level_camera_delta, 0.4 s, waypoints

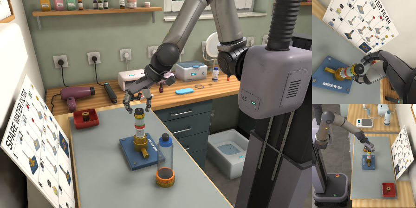R -60 346 653, 1 100 1, -100 1 -8, 41, tips 12 12 105, 20 66 105, 5 66 105, -8 34 55. Base. Camera 533, 0 45 89, 100 1 0

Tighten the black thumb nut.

R501501499499404500499t500500500i500499500m500500500r500500500 B500500500
